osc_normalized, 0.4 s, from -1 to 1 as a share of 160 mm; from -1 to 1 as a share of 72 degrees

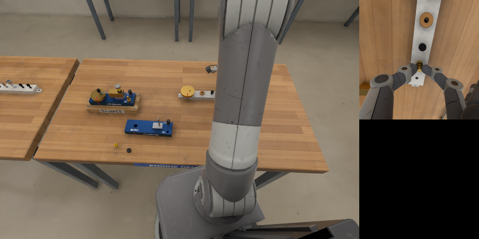R 517 -234 59, 0 0 -100, 97 -24 0, 8, tips 0 -16 176, 30 124 157, 0 15 178, -30 125 157. Base. Camera 7 137 720, 51 -15 -85, -28 -96 0

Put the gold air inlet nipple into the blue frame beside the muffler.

[0.000, 0.000, 0.041, 0.000, 0.000, 0.000, 1.00, 0.000, 0.053, -0.023, 0.000, -0.062, 0.048, 0.000, -0.078, -0.034, 0.000, -0.065, 0.052, 0.000, 0.000, 0.000]
